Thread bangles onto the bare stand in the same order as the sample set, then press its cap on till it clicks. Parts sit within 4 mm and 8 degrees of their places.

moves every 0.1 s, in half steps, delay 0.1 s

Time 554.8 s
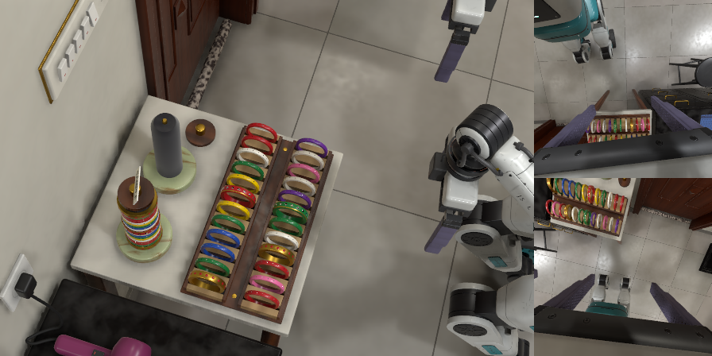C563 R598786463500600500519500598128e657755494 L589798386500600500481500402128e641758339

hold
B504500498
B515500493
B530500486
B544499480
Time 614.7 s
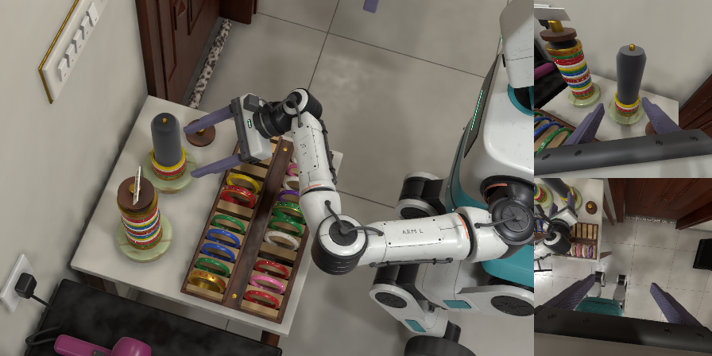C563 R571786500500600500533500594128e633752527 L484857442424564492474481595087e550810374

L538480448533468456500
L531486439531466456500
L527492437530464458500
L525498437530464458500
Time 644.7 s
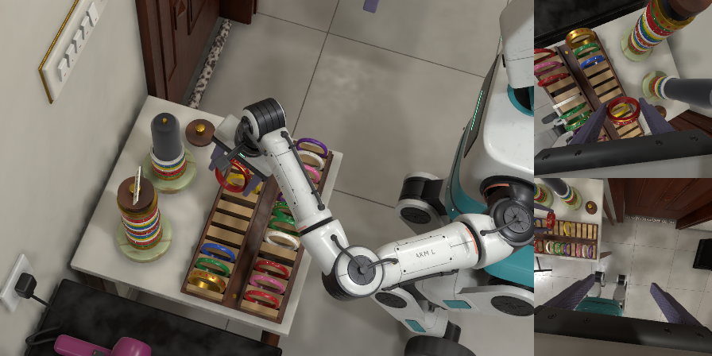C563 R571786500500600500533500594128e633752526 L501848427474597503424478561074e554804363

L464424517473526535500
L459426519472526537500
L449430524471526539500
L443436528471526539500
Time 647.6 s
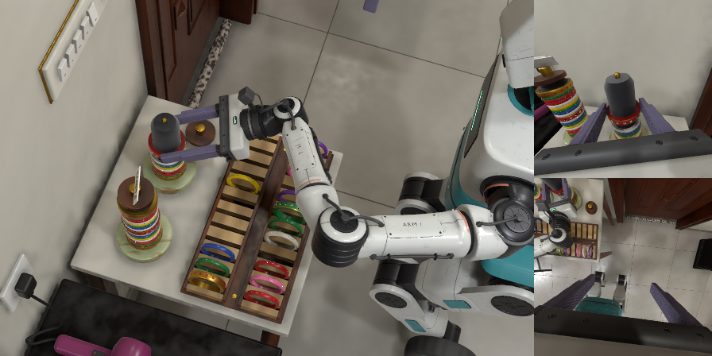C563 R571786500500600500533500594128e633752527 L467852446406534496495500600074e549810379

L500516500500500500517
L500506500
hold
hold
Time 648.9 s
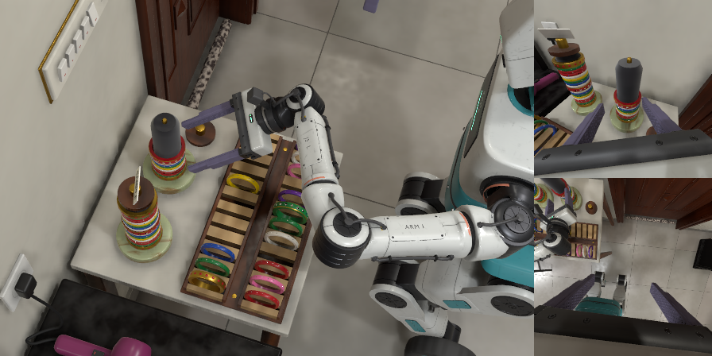C563 R571786500500600500533500594128e633752527 L484852442420560490475483595087e551806374

L571498438531468456500
L572502430531468456500
L571506426531466454500
L572510424531466454500
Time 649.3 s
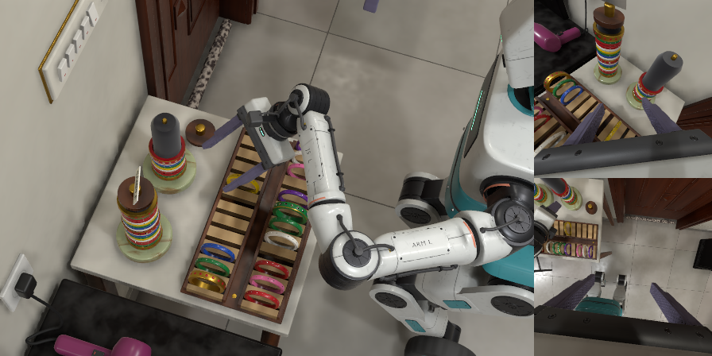C563 R571786500500600500533500594128e633752527 L499852428446584491447474581087e554807360

L574512425531466456500e535514421
L573516426533468456500e542516419
L571520432533468455500e547520421
L565524438533468455500e552520427
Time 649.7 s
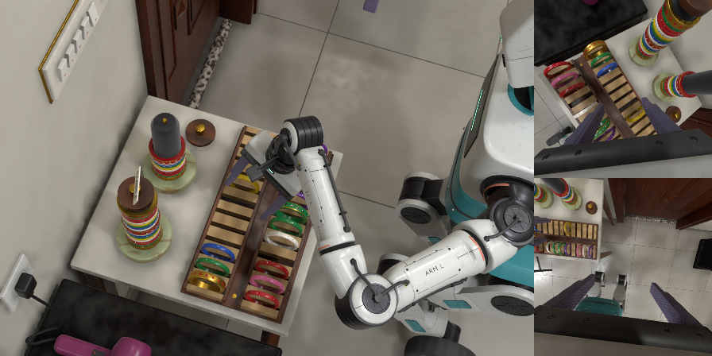C563 R571786500500600500533500594128e633752527 L515855413476597505422478559087e564810342

L559526447531468456500
L549524458527472461500
L535518472524478468500
L521512484518484479500
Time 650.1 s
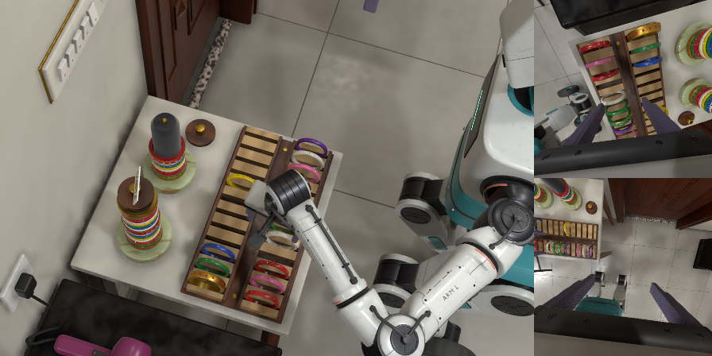C563 R571786500500600500533500594128e633752527 L527860403503597524407493537087e574815331

L510508489512490485500
L506506496505494491500
L503504499
L502502501501500498500
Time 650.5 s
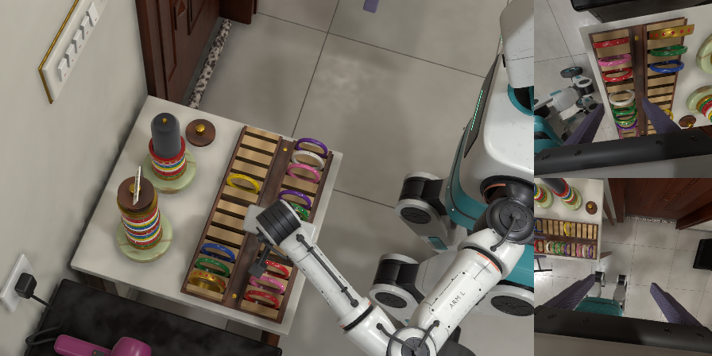C563 R571786500500600500533500594128e633752527 L529861401510594532405500530087e576816329

L500500500
hold
hold
L500518500
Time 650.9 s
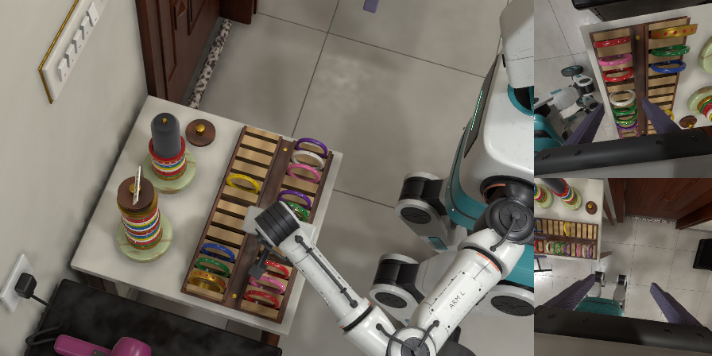C563 R571786500500600500533500594128e633752527 L529861401510594533405500530087e576816329

L500538500
L501550498
L501548498
L500536500
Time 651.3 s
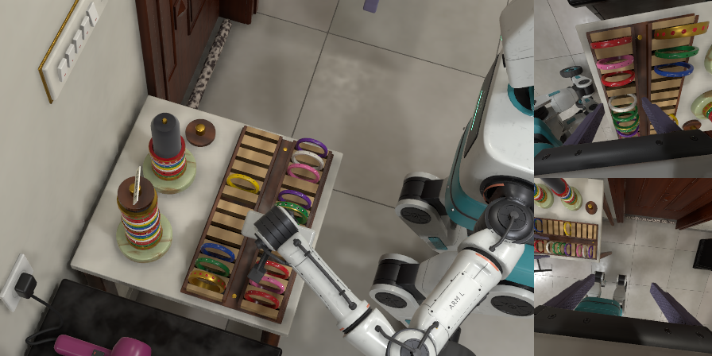C563 R571786500500600500533500594128e633752527 L529869401511594533405500530087e577818328

L500522500500498500474
L500510500
hold
L500500500
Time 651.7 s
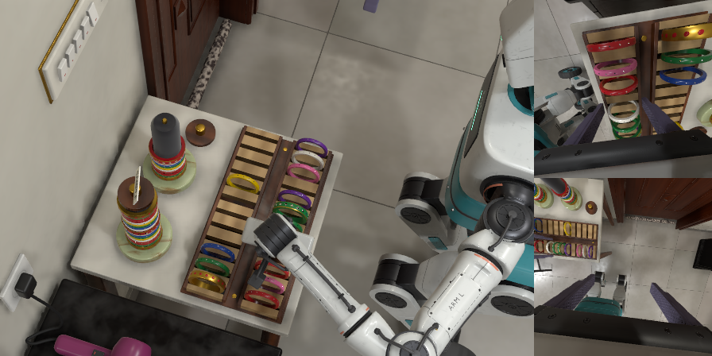C563 R571786500500600500533500594128e633752527 L529874401510594533404500529087e577819328

hold
hold
hold
hold
L500480500
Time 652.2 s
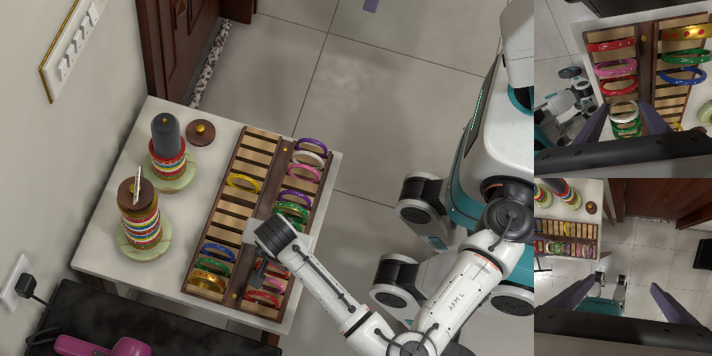C563 R571786500500600500533500594128e633752527 L529874401510594533404500529070e577819328

L499462502499502502500
L494452504495506507500
L488450509489510513500
L479446512484514520500
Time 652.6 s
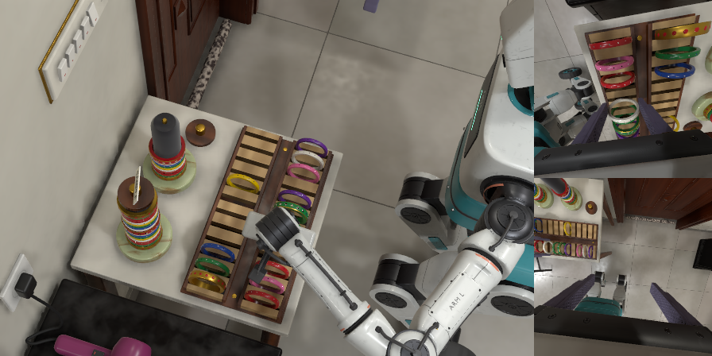C563 R571786500500600500533500594128e633752527 L528865401508595530405497532070e575817330

L472444518482518527500
L464440523478520530500e465468538
L456438529475522534500e458460551
L447436534472526537500
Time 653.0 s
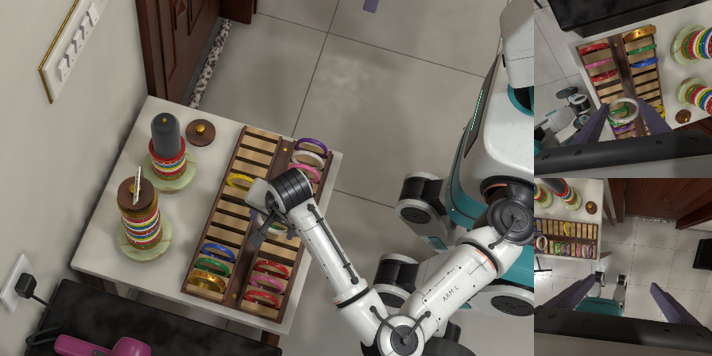C563 R571786500500600500533500594128e633752527 L522853405491598516413485546070e567810338

L442436538469528538500
L433436544469528540500
L426436552470528542500
L420440556469528544500
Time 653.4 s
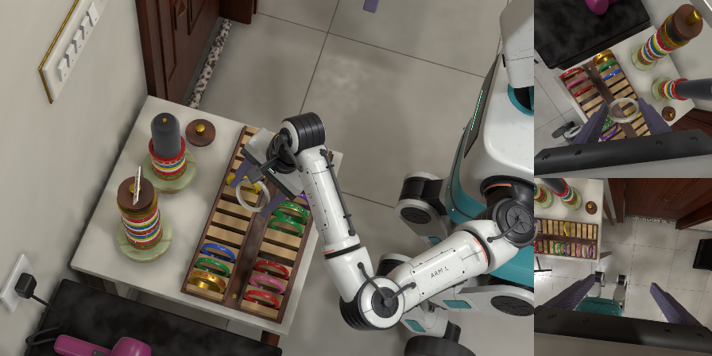C563 R571786500500600500533500594128e633752527 L508839414465593498431475568070e558802353

L418444557467528545500e480464567
L416450561467530545500e486466563
L416456563467530545500
L416466561469530544500
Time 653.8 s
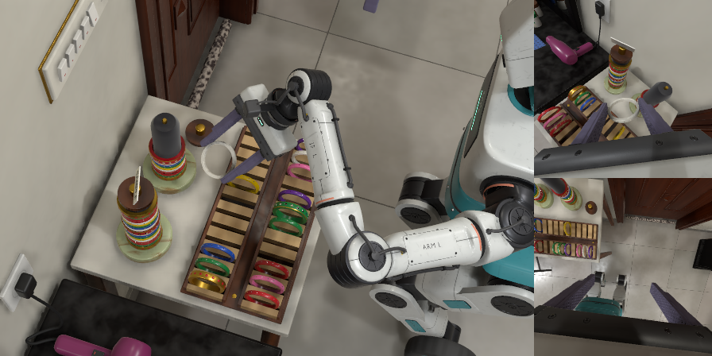C563 R571786500500600500533500594128e633752527 L490827427435575487456477587070e554795368

L421476561470532542500
L431488556471530540500
L441500551473528535500
L455512541477522528500
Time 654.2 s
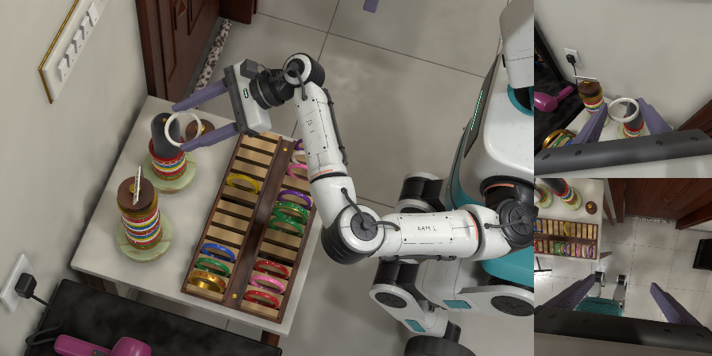C563 R571786500500600500533500594128e633752527 L474822440413549489481489598070e552797376

L469518527484518520500
L481516517489514513500
L488512509493508508500
L494508504496504505500
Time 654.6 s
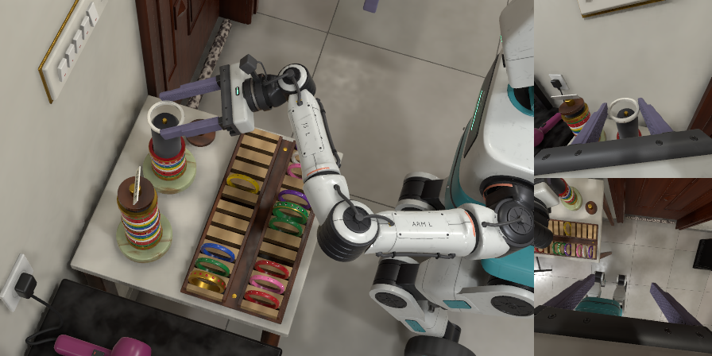C563 R571786500500600500533500594128e633752527 L468825445407535495494499600070e551800377

L499504504
hold
hold
hold
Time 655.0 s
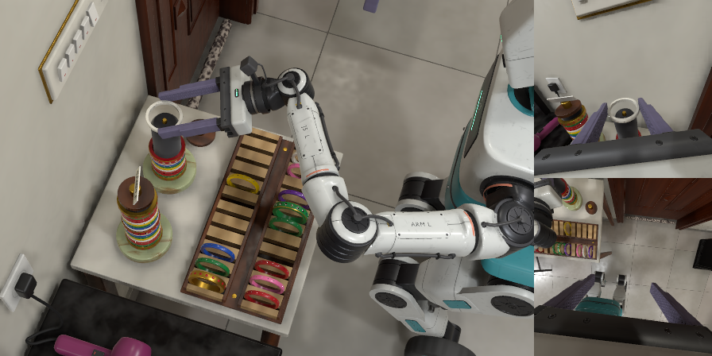C563 R571786500500600500533500594128e633752527 L468825446406534496495500600070e551800377

L498514499
L498532499
L501552498
L501564498e495522502
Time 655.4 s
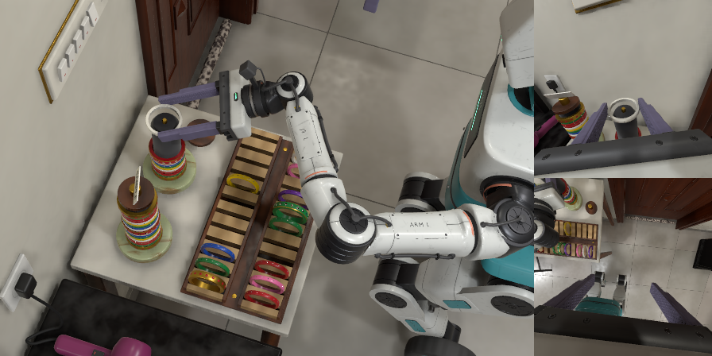C563 R571786500500600500533500594128e633752527 L468832446406534495495500600070e551803377

L500572500
L501572503
L500564500
L500550500
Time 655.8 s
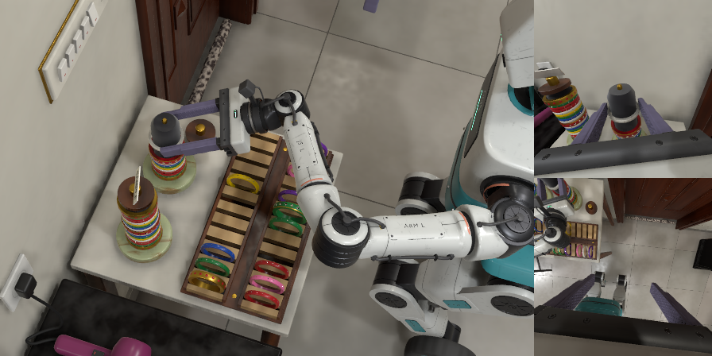C563 R571786500500600500533500594128e633752527 L468847446406534495495500600070e550809378

L500534500
L500520500498500499517
L500508500
L500502500500500500500
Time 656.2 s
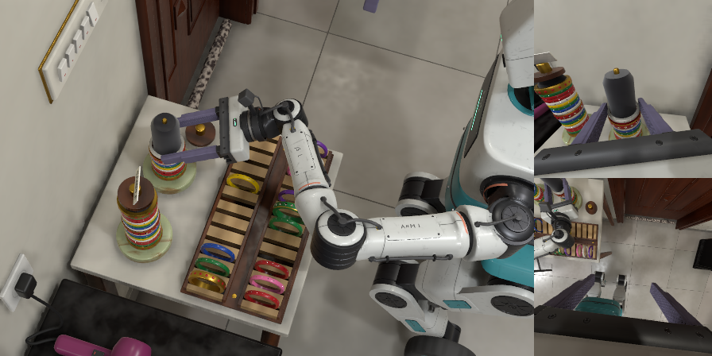C563 R571786500500600500533500594128e633752527 L468852446406534495495500600070e549812378

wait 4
L500500500
hold
hold
L519498500503498492500
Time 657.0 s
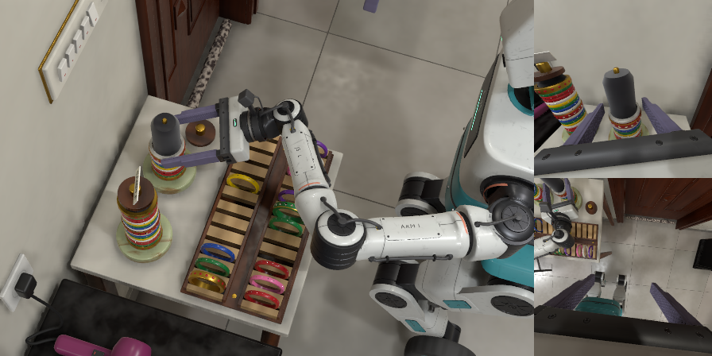C563 R571786500500600500533500594128e633752527 L468852446406534495495500600087e549812378

L538496501507496486500
L549494499513492477500
L551496493517488470500
L554498481524482464500
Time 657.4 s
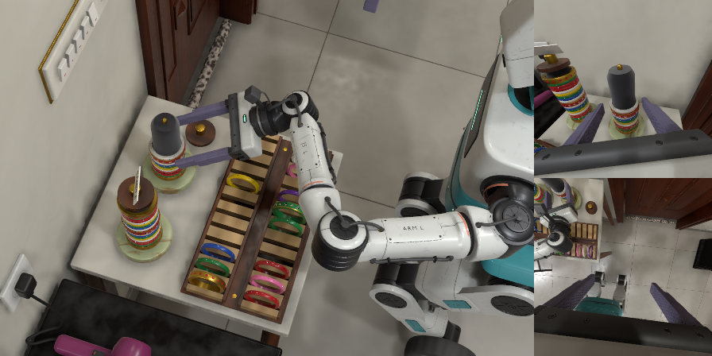C563 R571786500500600500533500594128e633752527 L477851445413549494489492599087e550809376

L552504468528478457500e508482473
L546506455531474454500
L539506446531472454500
L532510435531470456500
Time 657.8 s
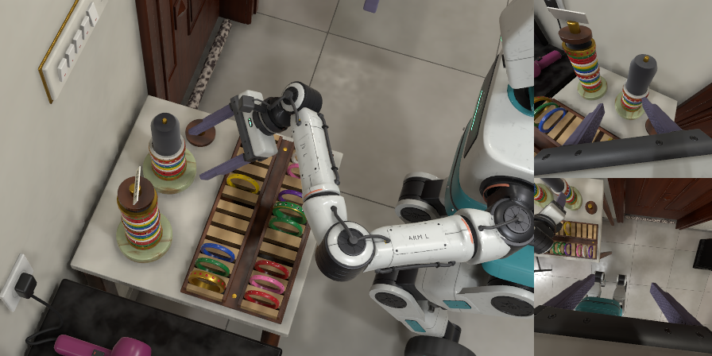C563 R571786500500600500533500594128e633752526 L488852436435576494466478591087e552807368

L528512429531468456500
L523514425529466455500
L520516426529466455500
L516516425528466457500
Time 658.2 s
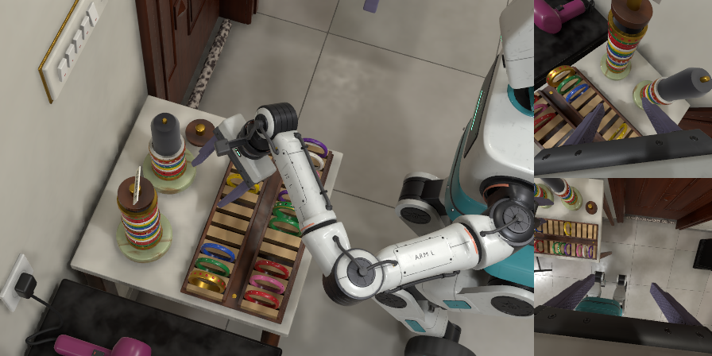C563 R571786500500600500533500594128e633752526 L493855421464593501437475574087e555809357

L514516424528466459500
L514516426528466459500
L510516431527466461500
L508516437524470464500
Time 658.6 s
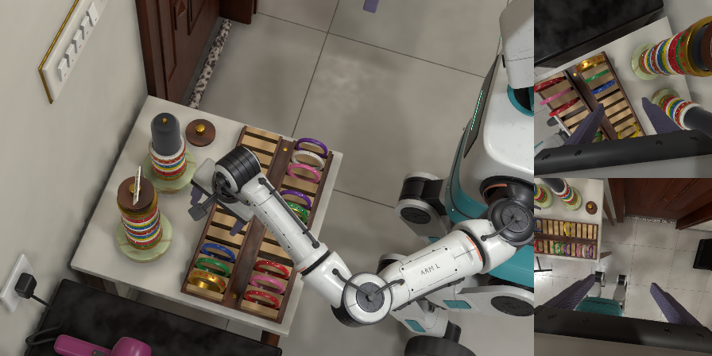C563 R571786500500600500533500594128e633752526 L496858405492598517414485549087e559813350

L507514445520474467500
L505512457518478474500
L503508469512484483500
L500506481506490489500
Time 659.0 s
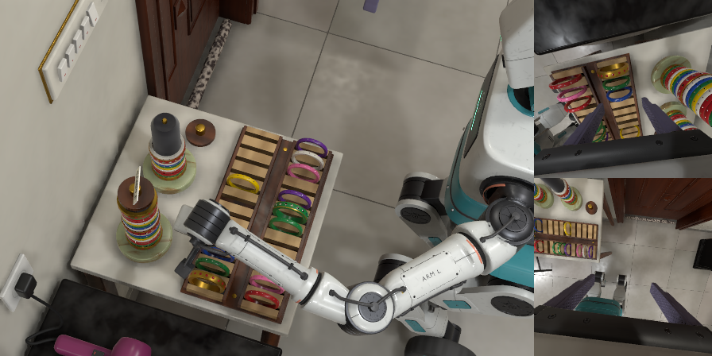C563 R571786500500600500533500594128e633752526 L497861395508595530406497533087e560815348

L499504491505494493500
L499502496502496494500e499496504
Le499492502
hold
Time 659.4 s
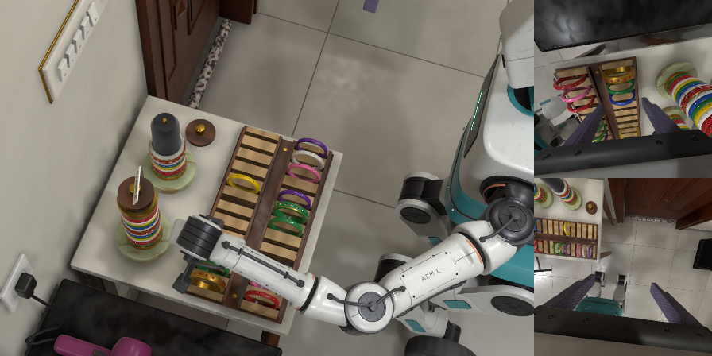C563 R571786500500600500533500594128e633752527 L497861393511594532405500530087e559815348

hold
hold
hold
L500520500
L500538500502500501500
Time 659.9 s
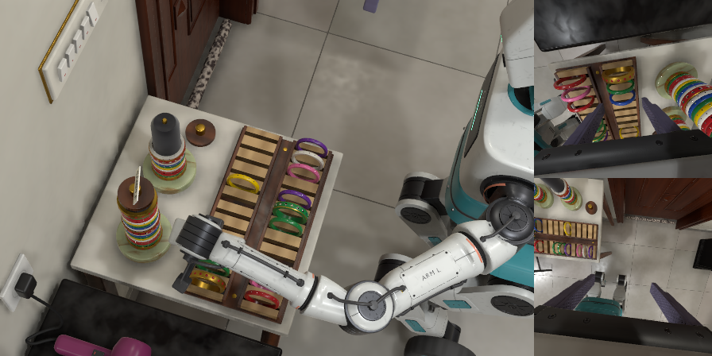C563 R571786500500600500533500594128e633752527 L497862393510594532405500530087e559815348

L500548500
L500548500
L500538500
L500522500500500500474
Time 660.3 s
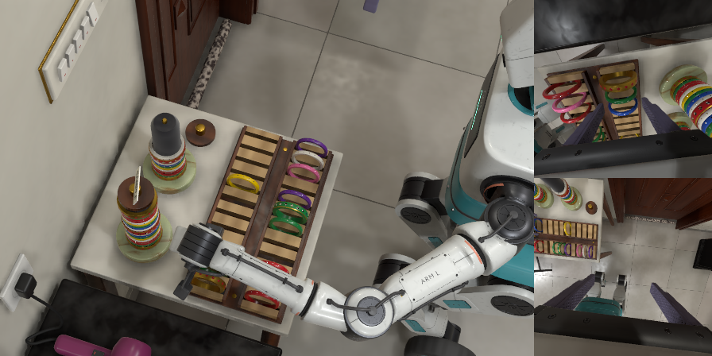C563 R571786500500600500533500594128e633752527 L497872393510594533405500530087e560819347

L501510498
hold
hold
hold
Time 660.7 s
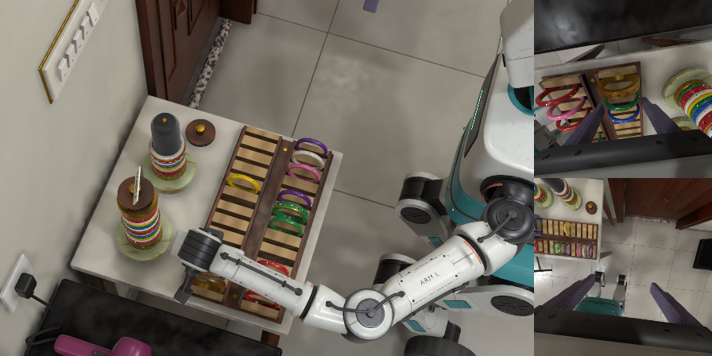C563 R571786500500600500533500594128e633752527 L497874393510594533405500530075e560820347

hold
hold
hold
L499480502
L499460502497500501500
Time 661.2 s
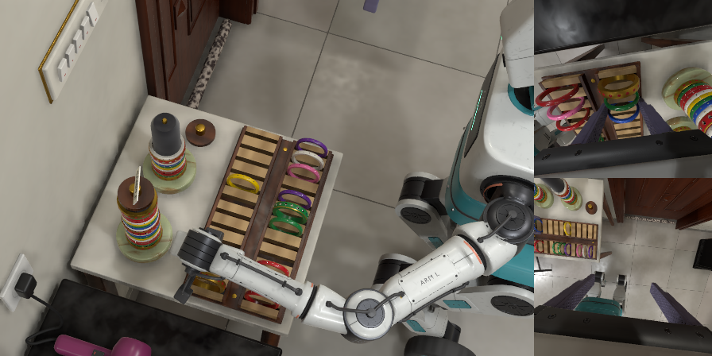C563 R571786500500600500533500594128e633752527 L497872393510594533405500530070e560819347

L496452505494504506500
L492452510491508514500
L488448517486514521500
L484444522480518525500e496464511
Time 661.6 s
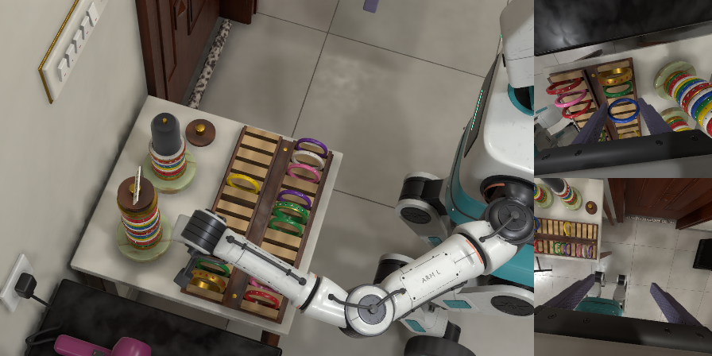C563 R571786500500600500533500594128e633752527 L495861395503597526407493536070e560815348

L479442529477522530500
L475440534475524534500
L473440539474526535500
L471438545471526539500
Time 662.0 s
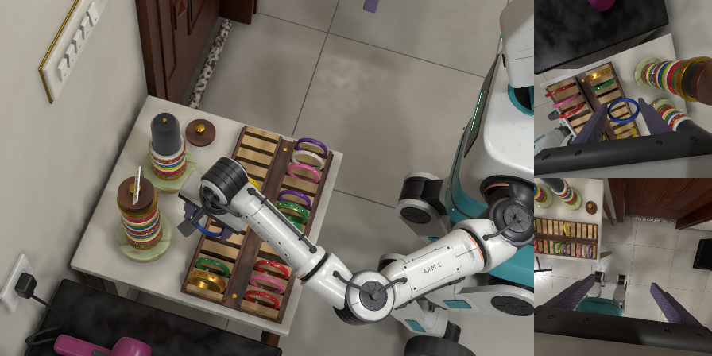C563 R571786500500600500533500594128e633752527 L490848403482598509418480554070e558807352

L469438551471528540500
L465440555470528542500
L464442559469528544500
L462444565467528544500
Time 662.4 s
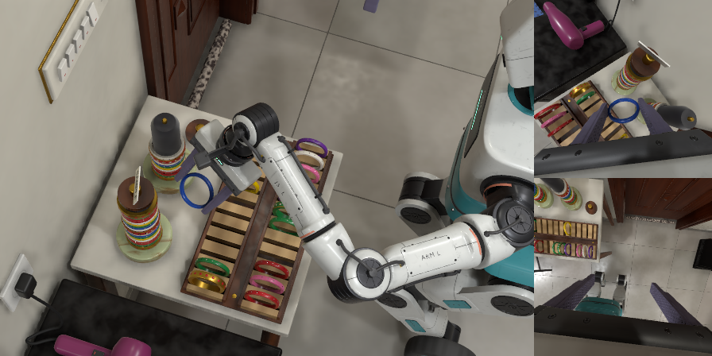C563 R571786500500600500533500594128e633752527 L483835414452588494440473575070e555801360

L463448567467530544500
L462454569469530544500e493482536
L464464570469530544500e494486534
L467472569468528542500e494492534
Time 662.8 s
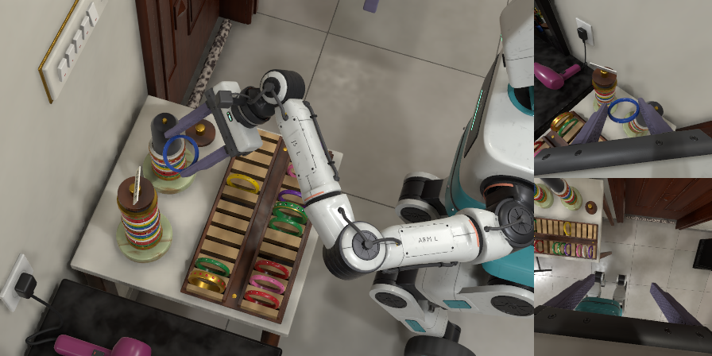C563 R571786500500600500533500594128e633752527 L475825429425565488467478592070e553797369

L470484566471526539500
L474496561473526533500
L480508548476522525500
L486512538482516521500
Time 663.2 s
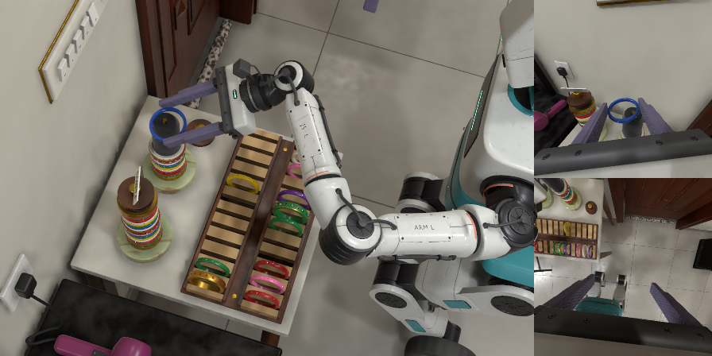C563 R571786500500600500533500594128e633752527 L469824442410542492489493599070e552798376

L492510523488512515500
L496508511493508508500
L498504506496504505500
hold
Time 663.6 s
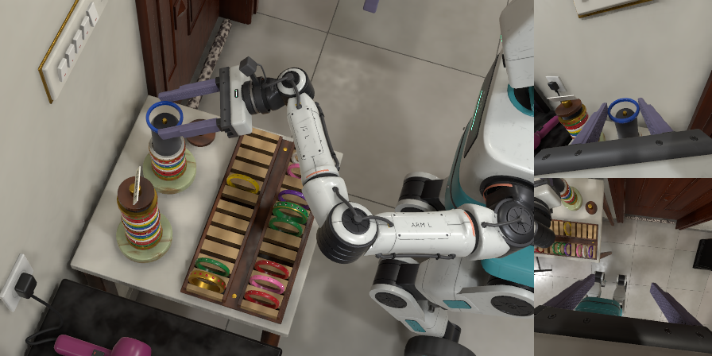C563 R571786500500600500533500594128e633752527 L468825446406534496495499600070e551800376

L500500500498500499500
hold
L500500500500500500500
hold
L500502500
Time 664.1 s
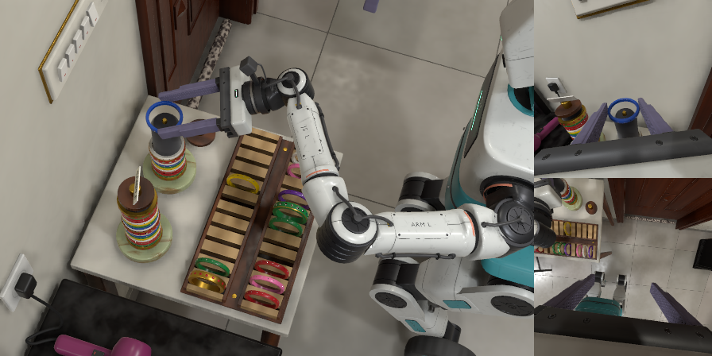C563 R571786500500600500533500594128e633752527 L468825446406534496495500600070e551800377

L498512499
L498528499
L498546499
L500560500
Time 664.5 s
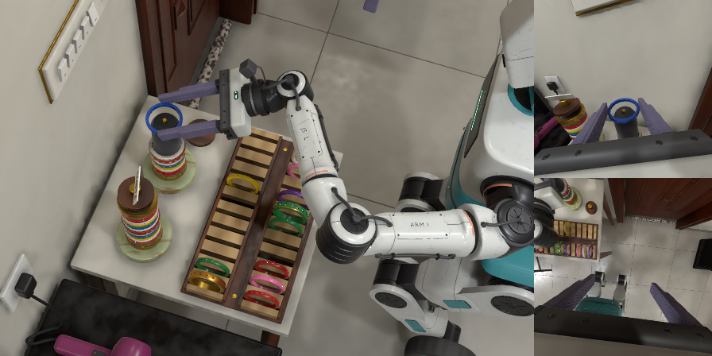C563 R571786500500600500533500594128e633752527 L467830446406534496495500600070e551803377

L500566500
L500568500
L502560501e496524505
L502546501e497512508
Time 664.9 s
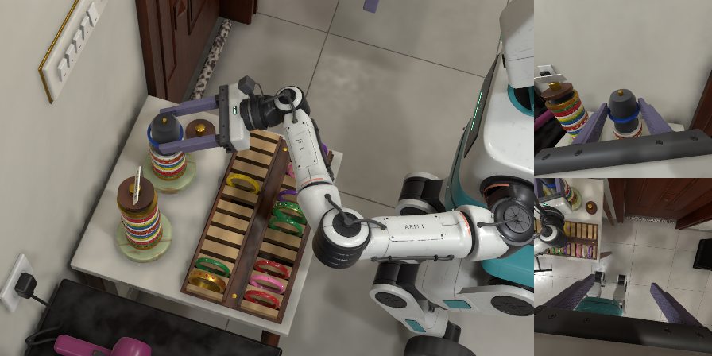C563 R571786500500600500533500594128e633752527 L467844446406534496495500600070e550809377

L500530500e498510506
L500518500500500500517
L500510500
hold
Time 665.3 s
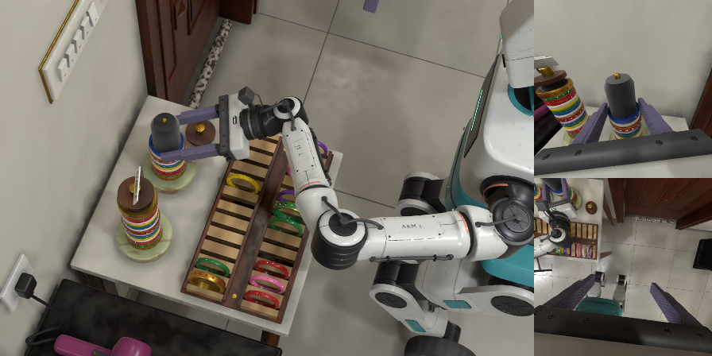C563 R571786500500600500533500594128e633752527 L467850446406534496495500600070e549811378

hold
hold
hold
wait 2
L516496502505496493500
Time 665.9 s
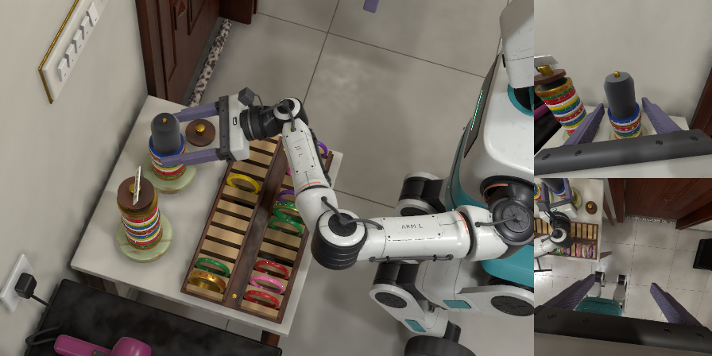C563 R571786500500600500533500594128e633752527 L467850446406534496495500600087e549811378

L535494502510490484500
L549492501515484476500
L556494492522480468500
L559496479528474463500
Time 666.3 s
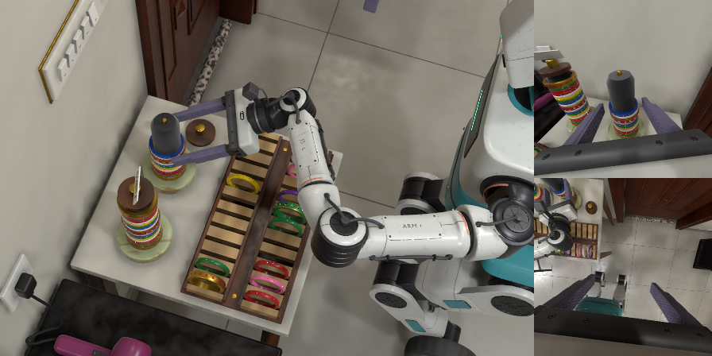C563 R571786500500600500533500594128e633752527 L476849446412547491486492599087e550808378

L562498463529470461500
L564500451531468460500
L567502443532468458500
L574506437533468456500e514496443
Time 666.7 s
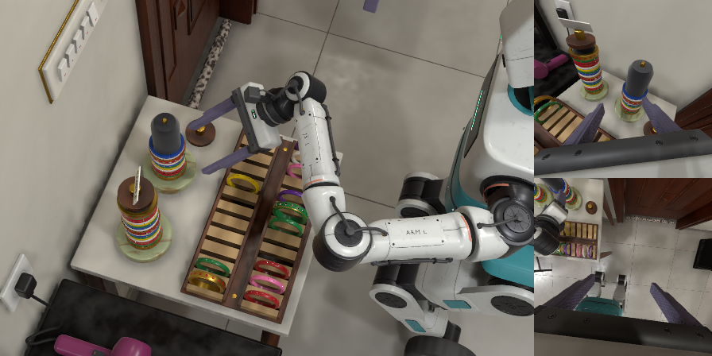C563 R571786500500600500533500594128e633752527 L489848438432572488461478589087e551807371

L579510435533468456500
L581514436533468456500
L582520438533468456500
L581524440533466455500
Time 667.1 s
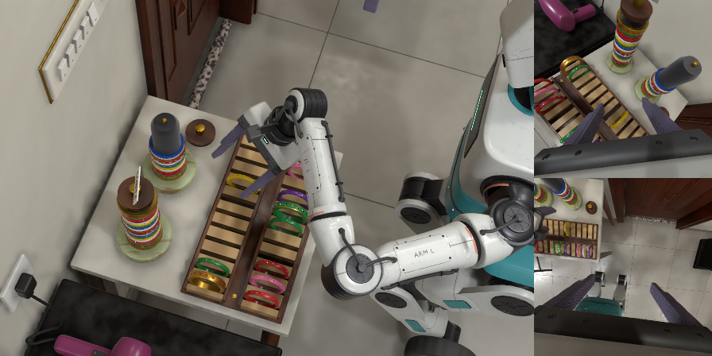C563 R571786500500600500533500594128e633752527 L507851424460592496434474571087e556810355

L579530446533468455500
L575532452533468455500
L566532458531468456500
L554528468527472461500
